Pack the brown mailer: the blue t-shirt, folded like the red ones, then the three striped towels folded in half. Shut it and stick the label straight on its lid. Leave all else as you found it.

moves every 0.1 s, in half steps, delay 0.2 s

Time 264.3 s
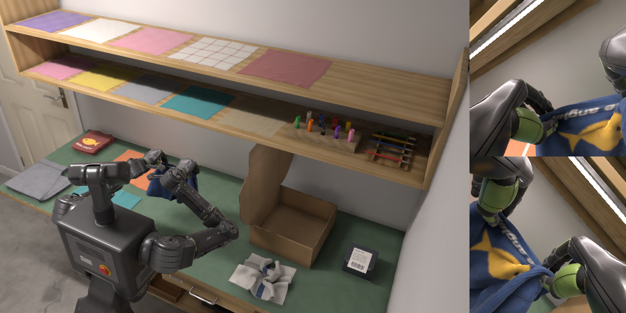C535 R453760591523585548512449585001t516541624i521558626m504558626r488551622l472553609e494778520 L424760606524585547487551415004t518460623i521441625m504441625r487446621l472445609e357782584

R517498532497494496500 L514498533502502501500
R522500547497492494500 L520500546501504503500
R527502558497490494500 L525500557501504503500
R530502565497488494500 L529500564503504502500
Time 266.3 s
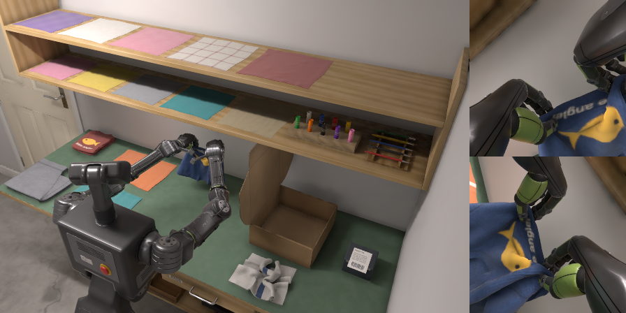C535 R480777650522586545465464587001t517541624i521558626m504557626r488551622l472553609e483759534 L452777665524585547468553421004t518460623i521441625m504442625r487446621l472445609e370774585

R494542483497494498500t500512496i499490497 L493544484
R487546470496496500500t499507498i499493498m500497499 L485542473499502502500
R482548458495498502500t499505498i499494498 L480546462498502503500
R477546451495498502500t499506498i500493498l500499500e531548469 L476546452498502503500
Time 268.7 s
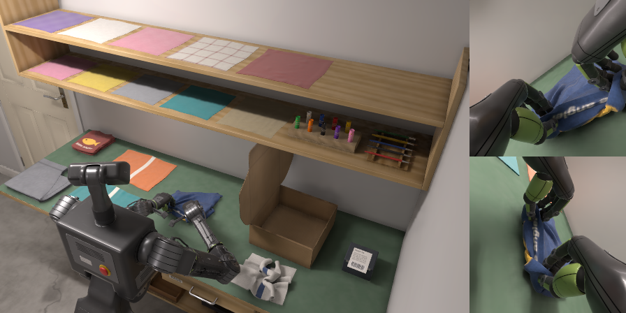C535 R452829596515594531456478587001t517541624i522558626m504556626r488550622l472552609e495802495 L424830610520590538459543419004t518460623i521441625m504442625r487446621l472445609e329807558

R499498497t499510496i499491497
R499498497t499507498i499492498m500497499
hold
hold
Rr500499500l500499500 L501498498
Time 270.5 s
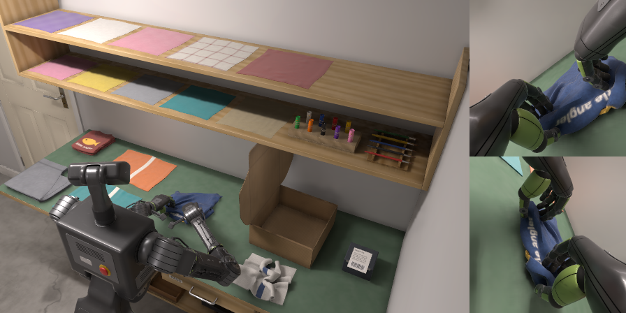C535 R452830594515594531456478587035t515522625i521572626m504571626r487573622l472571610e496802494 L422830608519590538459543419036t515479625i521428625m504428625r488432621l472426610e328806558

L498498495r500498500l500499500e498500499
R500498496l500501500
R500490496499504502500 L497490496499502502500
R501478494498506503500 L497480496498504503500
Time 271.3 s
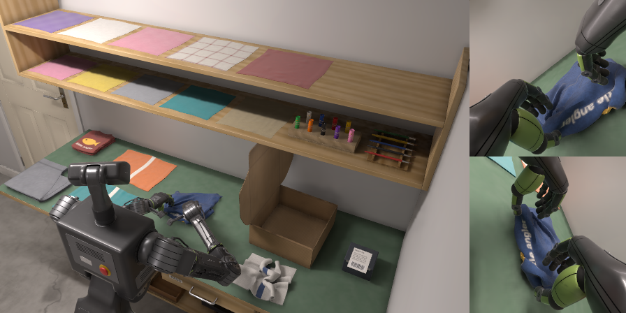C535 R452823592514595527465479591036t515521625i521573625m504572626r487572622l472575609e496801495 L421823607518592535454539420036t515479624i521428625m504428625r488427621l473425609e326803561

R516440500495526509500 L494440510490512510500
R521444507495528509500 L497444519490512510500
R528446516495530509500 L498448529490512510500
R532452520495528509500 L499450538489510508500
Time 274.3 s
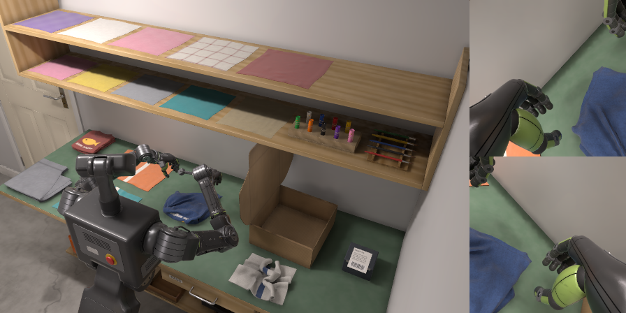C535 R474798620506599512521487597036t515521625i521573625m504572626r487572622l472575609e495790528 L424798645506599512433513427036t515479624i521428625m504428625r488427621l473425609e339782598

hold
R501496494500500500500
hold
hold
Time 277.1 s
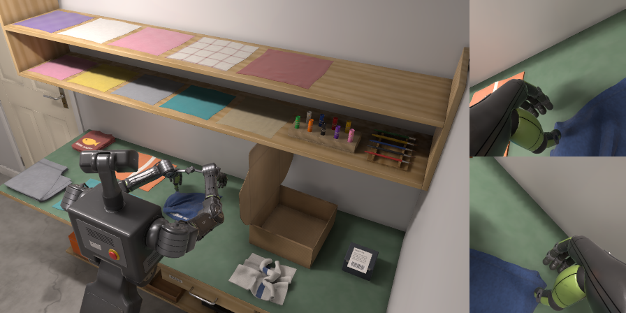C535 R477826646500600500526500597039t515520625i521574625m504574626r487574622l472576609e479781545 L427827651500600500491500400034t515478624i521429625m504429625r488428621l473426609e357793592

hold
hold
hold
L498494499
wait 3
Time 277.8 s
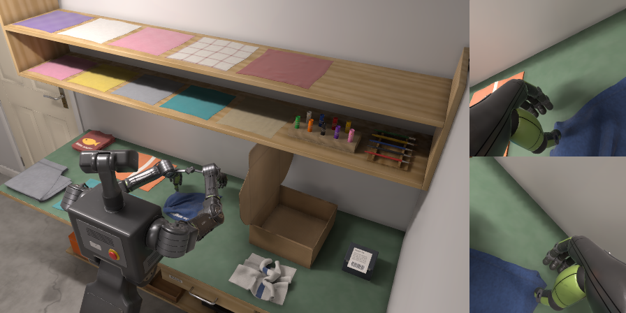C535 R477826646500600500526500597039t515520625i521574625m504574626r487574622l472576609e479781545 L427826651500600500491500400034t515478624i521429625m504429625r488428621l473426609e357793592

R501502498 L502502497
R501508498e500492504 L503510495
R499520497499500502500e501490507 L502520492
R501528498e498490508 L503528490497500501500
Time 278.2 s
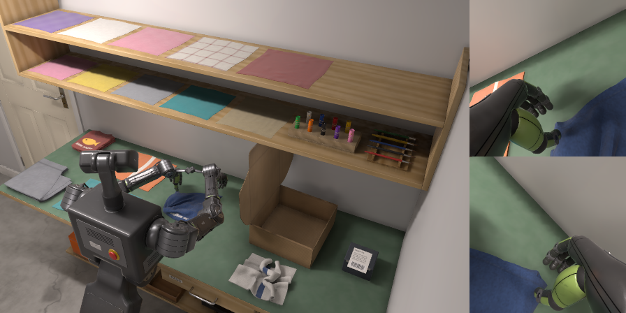C535 R477827646500600500526500597039t515520625i521574625m504574626r487574622l472576609e479781545 L427827651500600500491500400034t515478624i521429625m504429625r488428621l473426609e357794592

R501532498497500501500e492488510 L504532489
R500530500e489486512 L504530489
R501522498e491488511 L503522490
R501512498e492492507 L503512495500500500500
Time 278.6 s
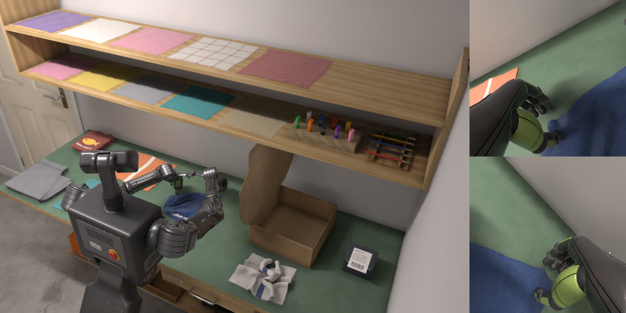C535 R477834646499600498526502597039t515520625i521574625m504574626r487574622l472576609e478779546 L428834649500600499491499400034t515478624i521429625m504429625r488428621l473426609e357796590

R502506497e493496505
Rm500499500r500497500l500497500e496498503 Lt500499500r500504500l500505500
R501506494t501506499i499497500m500498499r500494500l500494500 Lt501495500i500503500m500501500r500505500l500506500
Rt501512498i499495499m500496499 L499500497t500496500i500504500m500504500r500503500l500503500
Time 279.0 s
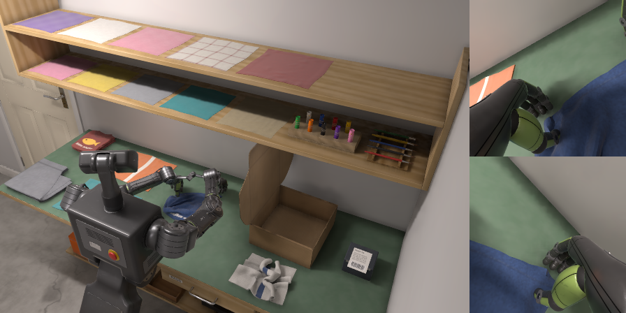C535 R477835647499600499526501597040t515519625i521574625m504574626r487574622l472576609e478777547 L428836649500600499491499400034t515477624i521429625m504429625r488429621l472427609e358797590

R500506491503500499500t501517497i499492499m500495499 L498500495503500499500t501496500i500502500m500501500r500503500l500503500
Rt501514498i500494499l500498500 Lt500497500i500504500m500504500l500501500
R501504494t502515497i500494499m500496499r500498500l500498500 Li500502500m499500500r500504500l500504500
R498504495503500499500t502512497i500494499m500496499r500496500l500496500 L499500497502500501500t500492498i500505499m500502499
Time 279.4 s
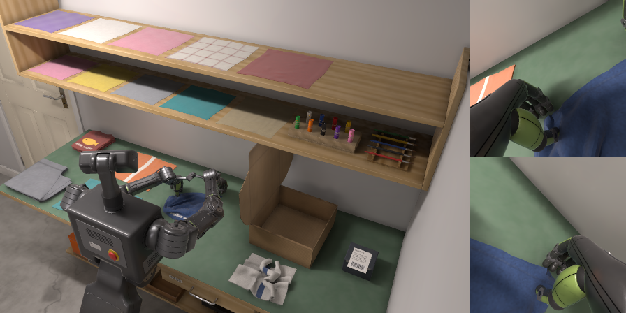C535 R477835646500600500526501597024t515529623i520567624m504569625r487568622l472570609e479779546 L428836648500600500491500400027t515473624i521432625m504431625r488434621l472432609e357797590

R499504493t502511497m500496499l500496500 L500500496t500499500i500501500m500500501r500504500l500504500
R499502493i500496499m500496500r500496500l500496500 L500498496503500499500t500495499i500503499m500502500
R499502493503500499500t501506499i500497500m500497500r500497500 L500498496t501492498i500505499m500503500
Ri500497499m500497500r500497500l500498500 L500498496503500499500t502486496i500508498m500505498r500501500l500501500
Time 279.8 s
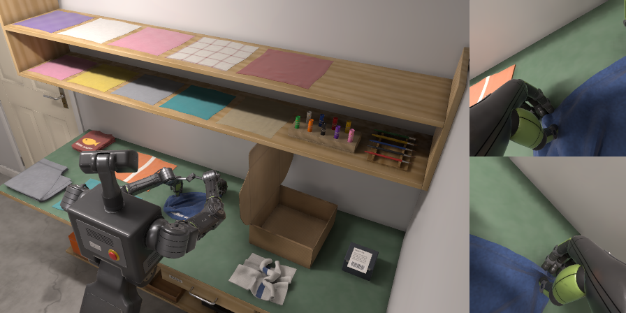C535 R477835645500600501526499597009t516540620i520562624m504564624r487564622l472566609e481780545 L428836648500600501491501400020t515469623i521436625m504433625r488438621l472436609e357797589

R499500493t500504500i500497500m500497500r500497500l500497500 Lr500501500l500501500
Rt500504499i500496499m500497499r500497500 Lt501491498i500505499m500504499r500502500l500502500
Rm500497500l500497500 Lr500502500l500502500
Rt500504499i500496500m500497500r500497500l500497500 Lt500497499i500503499m500503500r500503500l500503500
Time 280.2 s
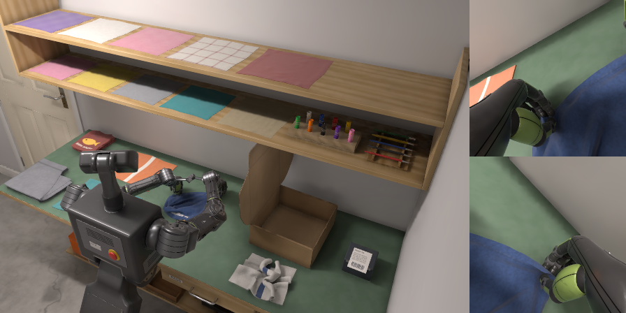C535 R476835645500600502525498597003t516543621i521560624m504561624r487561622l472563609e482781544 L428836648500600502491502400001t517456620i521443623m504438624r488439621l472437609e356798589

Rt500503499 Lt500496499i499504499m500503500r500503500l500503500
Rt500502500 Lt500498499m500502500
Rt500500501i500498500r500498500l501498500 Lt500500501i500502500r500502500l500502500
Rt500498501i500499500m500499500 Lt499503502i500500501m500500501r500502500
Rt499497501i501500500 Lt499505502i500499501m500499501
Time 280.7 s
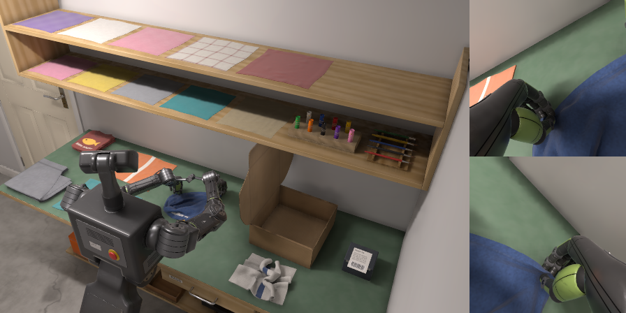C535 R476835645500600502525498597002t516542621i521559624m504559624r487557622l472559609e482781544 L428836648500600502491502400000t516456621i521445624m504441624r488443621l472441609e356798589

Rt499496501r500499500l500499500 Lm500500501r500502500l500502500
Rt499495502i500501500 Lt500504501
Rt499495502 Lt500503501
Rt499494502l500499500 Lt500503501i500499501
Ri500501501m500500501 Lt500503501
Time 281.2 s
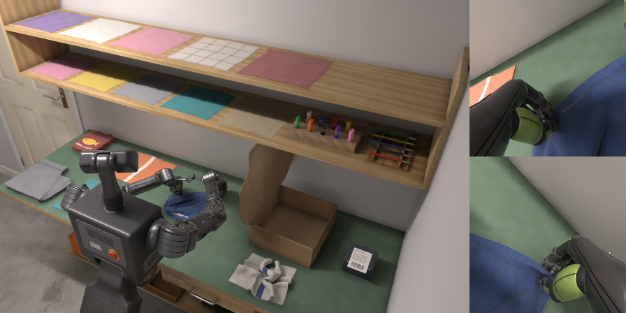C535 R476835645500600502525498597004t516540622i521560625m504559624r487556622l473557609e482781544 L428836648500600502491502400004t515461623i520443625m504441625r488445621l472443609e356798589

Lt500503501
Rt500498501i500499500 L499494497i501499500m500499500
Rt500498501m500499500r500499500 L499488497t500504501i501497500m500498500r499496500l500496500
Rt500502500i500497499m500498499 L501482498t500511501i500489500m500491500r500491500l500491500
Rt501507498i500494498m500496498 L501484494503500499500t500517500i500484500m500486500r500481500l500485500
Rt501511496i500493498m500496498l500499500 L503490490504500500500t500514500i500486500
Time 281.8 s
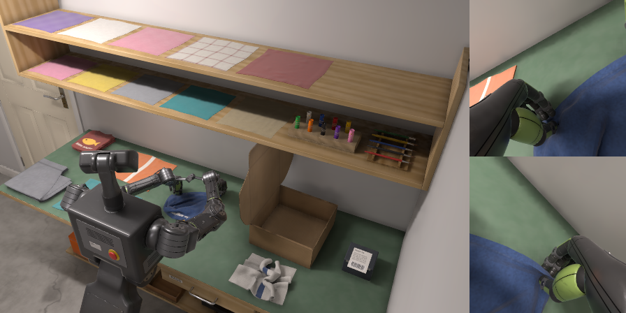C535 R476835645500600502525498597004t515540622i521559625m504559625r487555622l473557609e482781544 L428835648500600502491502400009t515465624i521441625m504439625r487444621l472442609e356797589

Rr500499500 L504498489504500500500l501490500
R502502497i499494498m500497499 L506498490504500500500r500496500l501493500e499498502
hold
L501500498
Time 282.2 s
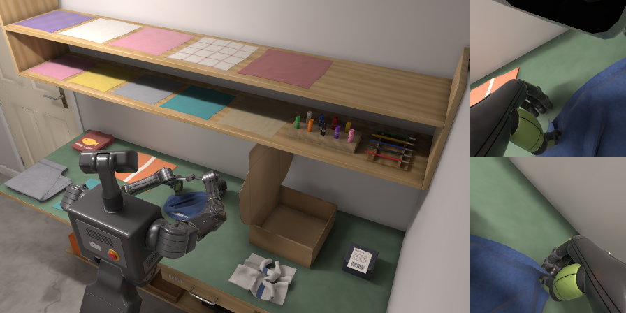C535 R476835645500600502525498597000t516542622i521557624m504557624r487555622l473556609e482781544 L429834646501600505491505401038t515479624i521426625m504426625r488426621l472427610e356798589

Rt501510497 L498508499
Rm501497499 L499512497
Ri500493498r500499500l500499500 L501512498
Rm501496499 L501510498
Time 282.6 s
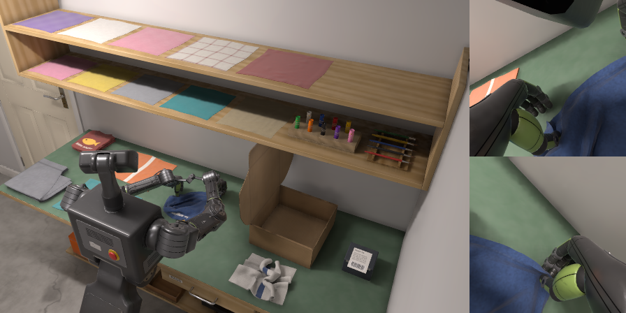C535 R476835645500600502525498597000t516542622i520557624m504557624r487554622l473556609e482781544 L429835646500600505491505401039t515480624i521426625m504426625r488426621l473423610e356798589

Rt501510496
R501502498i500492497m500495498r500499500l500499500 Lt501498500r500505500l500505500
L499508497t501492500i500503500m500501500
L499508497503500499500t501496500i500504500m500504500r500503500l500503500
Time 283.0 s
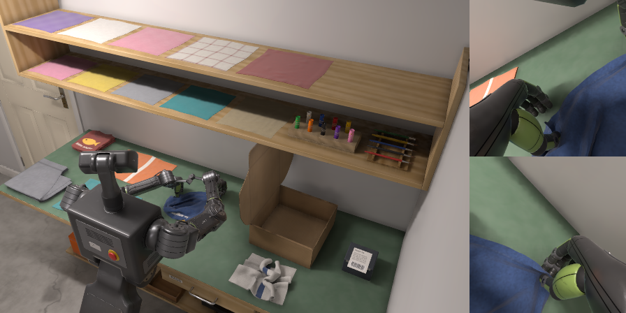C535 R476835645500600502525498597000t516542622i521558625m504557625r487553622l473555609e481780544 L429835646501600505491505401040t514481624i521426625m504426625r488426621l473423610e356798589

L500508496504500500500i500504500l500501500
L497508496t501497500i500501500m500501500r500502500l500503500
L497508496t501498500i500502500m500503500l500502500
L497508496504498500500t501497500i500504500m500504500r500504500l500504500
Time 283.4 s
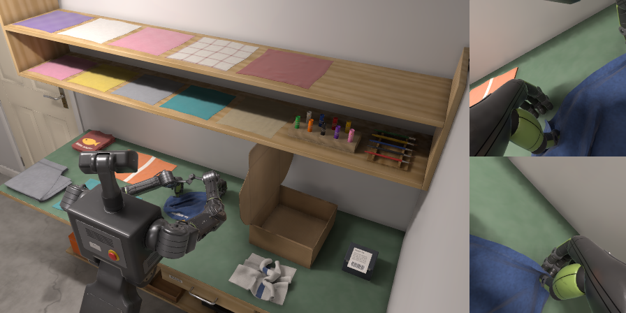C535 R477835645500600502525498597000t516542622i521557625m504557625r487553622l473554609e481780544 L429835646501600507491507401033t514477624i521429625m504430625r488430621l473428610e356798589

Lr500503500
L497508496504500500500i500504500m500504500r500505500l500505500
Lt501497500i500504500m500504500
L497508496i500504500
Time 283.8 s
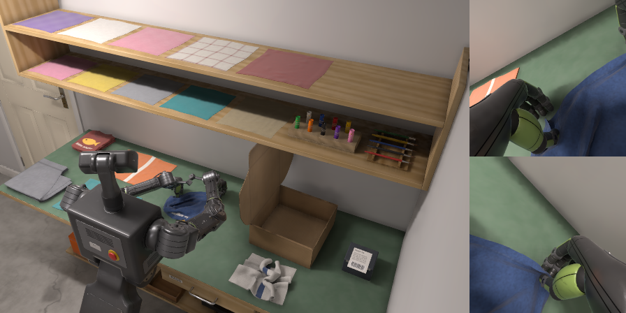C535 R477835645500600502525498597000t516542622i521557625m504557625r487553622l473554609e481780544 L429835645501600508491508401028t514476624i521433625m504433625r488434621l473432610e355799588

Lt501499500i500501500m500499500r500503500l500503500
Lt501494499i500503499m500501499r500504500l500504500
Lt501497501i500501500m500501500r500499500l500499500
Lr500498500
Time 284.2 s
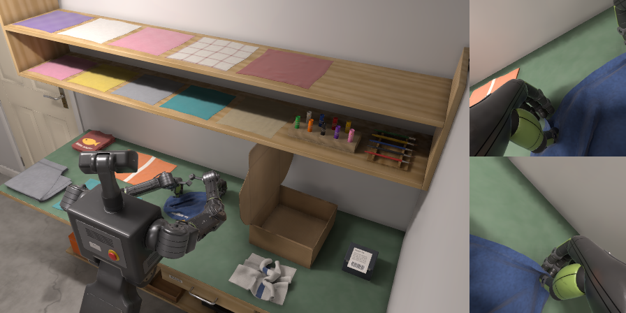C535 R477835645500600502525498597000t516542622i521557625m504557625r487553622l473554609e481780544 L429835645501600509491509401023t514474623i521437625m504435625r488438622l473436610e355799588

Rt501511496 Lt500499501
L498506499t501498500i500502500r500505500l500505500
Lt501491498i500506499m500503500
L497504496t502484496i499509498m500505499
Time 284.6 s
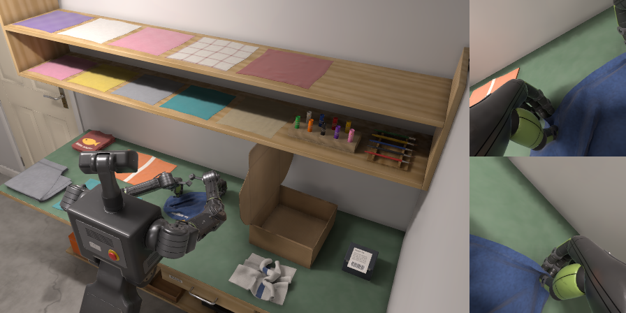C535 R477835645500600502525498597000t516542622i521557625m504556625r487553622l473554609e481780544 L429835645501600509491509401018t515470624i521438625m504437625r488437622l473435610e355799588

L498502495497500501500t501485496r500503500l500503499
L498498495i500506498m500504499r500503500l500503500
L499496493497500501500t500493497i500505498m500503499r500503500l500503500
L499496493497500501500i500506498m500503499r500503500l500503500
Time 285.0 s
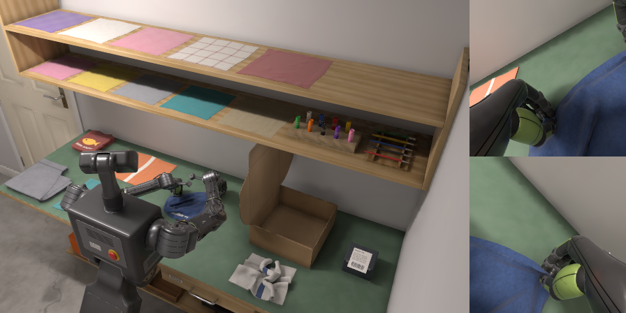C535 R477835645500600502525498597000t516542622i521557625m504556625r487553622l473554609e481780544 L429836645501600508491508401001t516459621i520444624m504441624r488443622l472441609e355799588

L501496494496500500500
L501496494t501493498m500502500
L498498495497500501500r500501500
Li499506498m500502500l500501500
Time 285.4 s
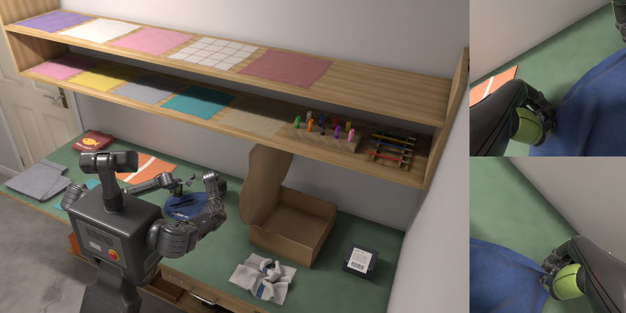C535 R477835645500600502525498597000t516542622i521557625m504556625r487553622l473554609e481780544 L428836643501600505491505401000t515458621i521445624m504444624r488446622l472444609e355799588

L499498497t501493497i499507498m500503499r500501500
Lt501492497i500508498r500501500l500502500
Lr500501500
L501498498r500501500
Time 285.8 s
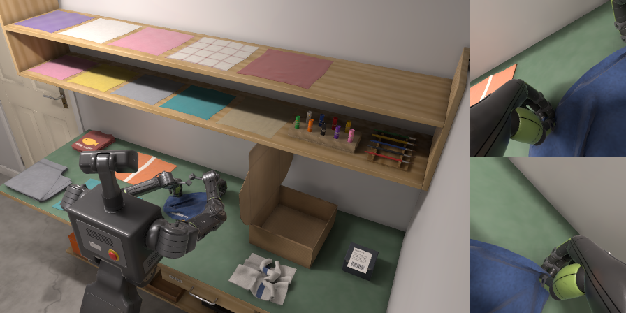C535 R477835645500600502525498597000t516542622i521557625m504556625r487553622l473554609e482781544 L428836643500600504491504400000t515458621i521445625m504445624r488447622l472445609e355799588

Li499506498m501503499r500502500
Ll500501500
hold
Lt501493498
hold
R500500496 L501496498m500504499
R498496495 L501492498i500507498
R498490495503502499500 L499486497t501492497r500501500l500501500
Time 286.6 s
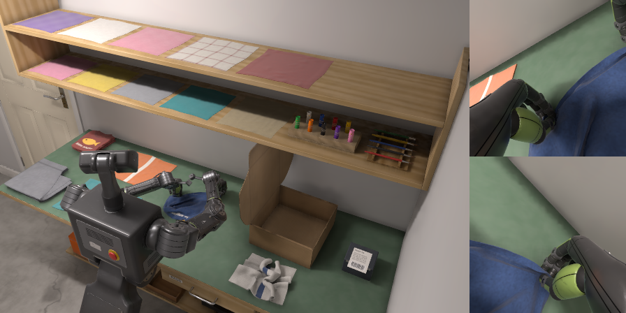C535 R477835645500600502525498597000t516542622i521557625m504556625r487553622l473554609e482781544 L428836643500600504491504400000t515455621i521447625m504445624r488449622l472447609e355799588

R496478491 L500476496503502499500
R495468488505500498500e524496490 L501468494504502500500i499507497m500505498
R493460487505498498500 L499460493504502500500t501491497i499507497r500501500l501501500
R493458487505500498500 L499458493504504500500
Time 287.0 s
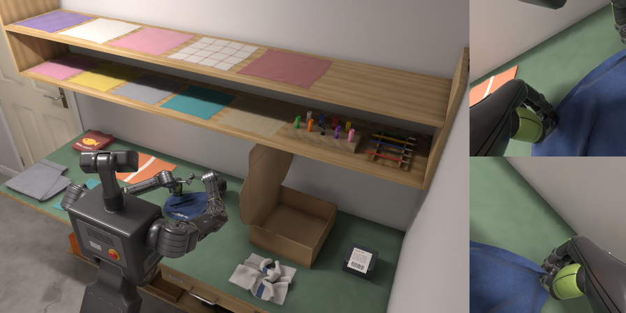C535 R476832644501600503526497596000t516543622i521558625m504556625r487553622l473554609e485781542 L429833643501600505490505401000t515455622i522448625m504445625r488450622l472448609e355798589

R492460489505500498500 L500460496i499507497
R494466490505500498500 L502468497503502499500l500501500
R498476492 L502478497
R498486495 L499486497
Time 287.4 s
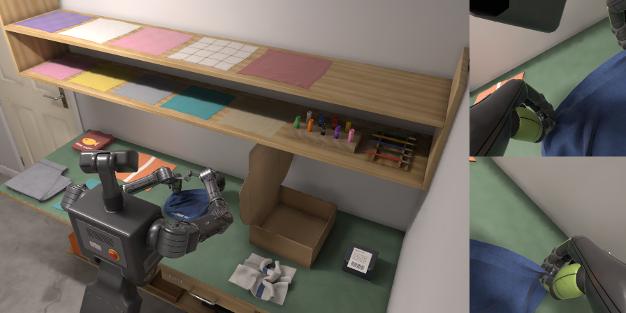C535 R474824642502600508526492596000t516543622i521558625m504556625r487553622l473554609e489781540 L429824642501600508488508401000t515455622i521448625m504445625r488451622l473449609e354796590

hold
hold
hold
R498490492 L498492495503504499500
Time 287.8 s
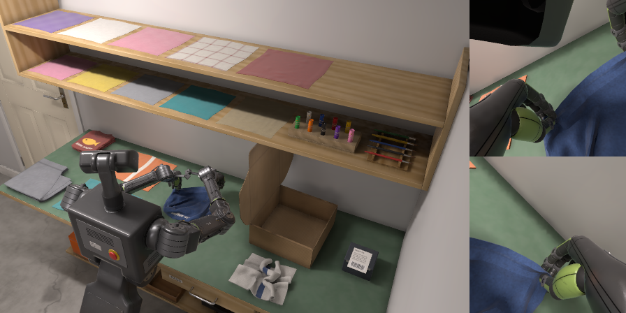C535 R474822642502600509526491596000t516543622i521558625m504556625r487553622l473554609e490780539 L429822642501600509488509401000t515455622i521448625m504445625r488451622l472450609e354796590

R495482481503500499500 L496484491503506499500
R491468467505502496500 L492472486505510498500
R489454455507502495500 L489462483506516497500e470488509
R484442446507502495500 L488454477509520496500
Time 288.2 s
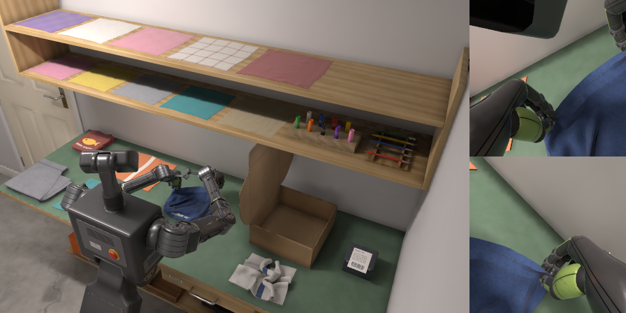C535 R473819639503599510526490596000t516543622i521558625m504556625r487553622l473554609e493781537 L428820641502599510485510402000t515455622i521448625m504445625r488451622l472450609e352796591

R483438440507504495500 L485448478509522496500
R484440443507504495500 L485450478509520496500
R487448449507502495500 L486458481508518498500
R491462463 L492470486505512498500
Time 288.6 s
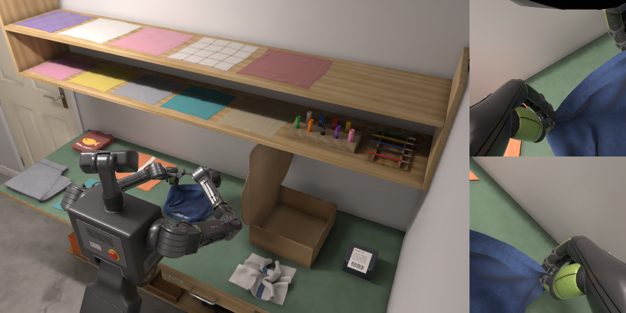C535 R470807628507598516528483595000t516543622i521558625m504556625r487553622l473554609e499782531 L426810637506599516471517406000t515455622i521448625m504445625r488451622l472450609e343793592

R494476478501502498500 L496482491504508497500
R499488490 L498490495501504498500
hold
hold
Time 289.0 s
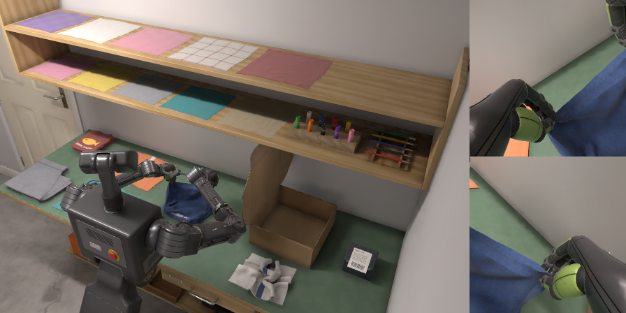C535 R469801622509598519529479594000t516543622i521558625m504556625r487553622l473554609e501782530 L424805635509598519463521409000t515455622i521448625m504445625r488451622l472450609e340792592

hold
B498500500
B489501500
B477502500
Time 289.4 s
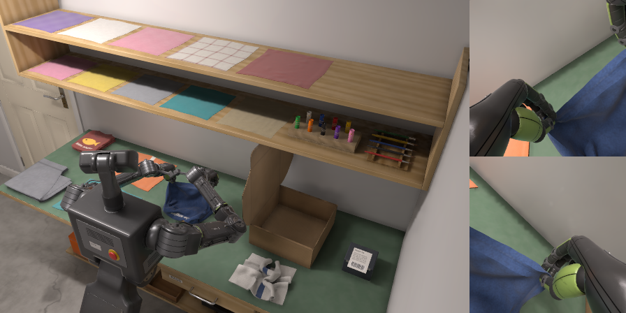C535 R469801622509598518529480594000t516543622i521558625m504556625r487553622l473554609e501782529 L424805635509598519463521409000t515455622i521448625m504445625r488451622l472450609e340792592

B464503501
B453504501
B445505501
B439505500
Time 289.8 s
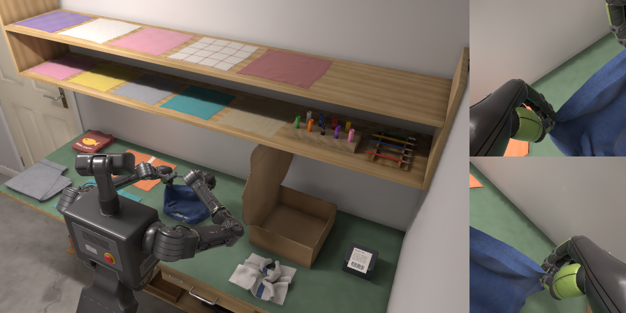C535 R463801612509598518528480594000t516543622i521558625m504556625r487553622l473554609e494782517 L418805625509598518463520409000t515455622i521448625m504445625r488451622l472450609e332792580

B437505500
B439505501
B442505501
B448504501
